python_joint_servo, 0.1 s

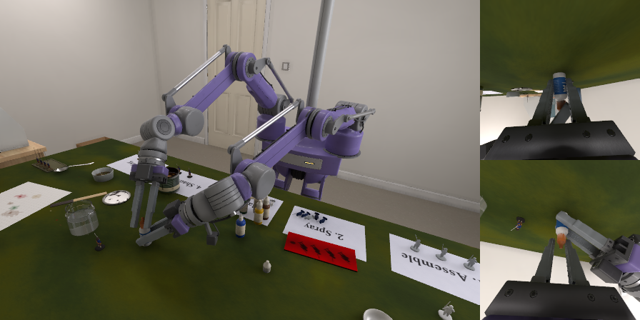R joints 6 54 113 26 53 -41, 779 -182 70, 58 28 -77, -43 90 1, 20. L joints -14 82 101 50 57 -71, 771 -184 22, 32 -75 -57, 92 39 -1, 24. Torso joints 321. Camera 1053 213 434, -81 -42 -41, -47 88 5
right.servo_j([0.108, 0.949, 1.973, 0.454, 0.917, -0.719])
right.gripper.move(0.020)
left.servo_j([-0.244, 1.425, 1.770, 0.868, 0.998, -1.232])
left.gripper.move(0.024)
torso.move(0.321)

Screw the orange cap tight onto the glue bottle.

right.servo_j([0.097, 0.954, 1.969, 0.445, 0.909, -0.706])
left.servo_j([-0.244, 1.418, 1.778, 0.870, 0.998, -1.236])
left.gripper.move(0.000)
